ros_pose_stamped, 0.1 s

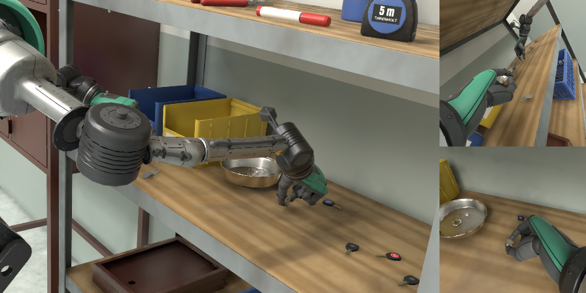R 557 -444 32, 6 48 -87, 99 -12 0, 6, tips 15 32 124, 16 60 125, 6 45 63, -10 43 56, -22 42 51. L 388 -108 71, 27 -37 -89, -51 73 -46, 0, tips 33 -78 95, 29 -110 121, 5 -40 64, -10 -37 59, -22 -37 55. Camera -277 -1166 493, 63 71 -32, 77 -63 9
right_pose: {position: {x: 0.5567, y: -0.4443, z: 0.0323}, orientation: {x: -0.725, y: -0.642, z: -0.188, w: 0.165}}
right_gripper: {position: 0.0057}
right_thumb: {thumb_x: 0.0151, thumb_y: 0.0319, thumb_z: 0.1243}
right_index: {index_x: 0.0160, index_y: 0.0600, index_z: 0.1255}
right_middle: {middle_x: 0.0064, middle_y: 0.0451, middle_z: 0.0627}
right_ring: {ring_x: -0.0100, ring_y: 0.0428, ring_z: 0.0559}
right_little: {little_x: -0.0220, little_y: 0.0421, little_z: 0.0506}
left_pose: {position: {x: 0.3877, y: -0.1084, z: 0.0708}, orientation: {x: -0.291, y: 0.927, z: -0.224, w: 0.077}}
left_gripper: {position: 0.0000}
left_thumb: {thumb_x: 0.0328, thumb_y: -0.0780, thumb_z: 0.0948}
left_index: {index_x: 0.0288, index_y: -0.1101, index_z: 0.1214}
left_middle: {middle_x: 0.0053, middle_y: -0.0401, middle_z: 0.0641}
left_ring: {ring_x: -0.0103, ring_y: -0.0373, ring_z: 0.0591}
left_little: {little_x: -0.0220, little_y: -0.0373, little_z: 0.0547}

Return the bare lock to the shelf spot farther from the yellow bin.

right_pose: {position: {x: 0.5636, y: -0.4521, z: 0.0266}, orientation: {x: -0.725, y: -0.643, z: -0.188, w: 0.163}}
right_gripper: {position: 0.0000}
right_thumb: {thumb_x: 0.0160, thumb_y: 0.0436, thumb_z: 0.1206}
right_index: {index_x: 0.0175, index_y: 0.0484, index_z: 0.1217}
right_middle: {middle_x: 0.0064, middle_y: 0.0452, middle_z: 0.0626}
right_ring: {ring_x: -0.0101, ring_y: 0.0430, ring_z: 0.0559}
right_little: {little_x: -0.0216, little_y: 0.0421, little_z: 0.0505}
left_pose: {position: {x: 0.3874, y: -0.1082, z: 0.0711}, orientation: {x: -0.291, y: 0.927, z: -0.224, w: 0.077}}
left_thumb: {thumb_x: 0.0327, thumb_y: -0.0781, thumb_z: 0.0946}
left_index: {index_x: 0.0289, index_y: -0.1102, index_z: 0.1213}
left_middle: {middle_x: 0.0052, middle_y: -0.0407, middle_z: 0.0638}
left_ring: {ring_x: -0.0104, ring_y: -0.0373, ring_z: 0.0591}
left_little: {little_x: -0.0217, little_y: -0.0374, little_z: 0.0546}
